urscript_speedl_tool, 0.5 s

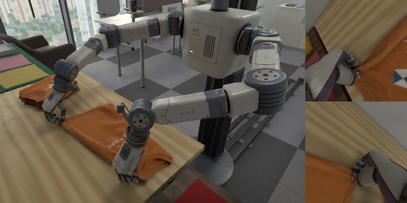R -394 562 708, 11 99 9, -77 14 -62, 0, tips 16 42 123, 21 57 126, 4 57 125, -12 53 122, -28 55 109. L -63 556 440, 27 94 21, 74 -34 58, 2, tips 16 -43 122, 21 -60 125, 4 -60 124, -12 -57 122, -27 -58 109. Base. Camera 1387, 0 55 84, 100 0 0

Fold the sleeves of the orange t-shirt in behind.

speedl(in_tool([0.000, -0.002, -0.015, -0.02, 0.01, 0.00]), a=5) # right
rq_move(188) # right
set_thumb([-0.001, -0.031, 0.004]) # right
set_index([0.000, 0.023, 0.002]) # right
set_middle([0.000, 0.019, 0.002]) # right
set_ring([0.000, 0.020, 0.000]) # right
set_little([0.002, 0.021, 0.000]) # right
speedl(in_tool([0.000, 0.000, 0.000, 0.00, 0.00, 0.00]), a=5) # left
rq_move(255) # left
set_thumb([0.000, 0.000, 0.000]) # left
set_index([0.000, 0.000, 0.000]) # left
set_middle([0.000, 0.000, 0.000]) # left
set_ring([0.000, 0.000, 0.000]) # left
set_little([0.000, 0.000, 0.000]) # left
set_base([0.000, 0.000, 0.000])
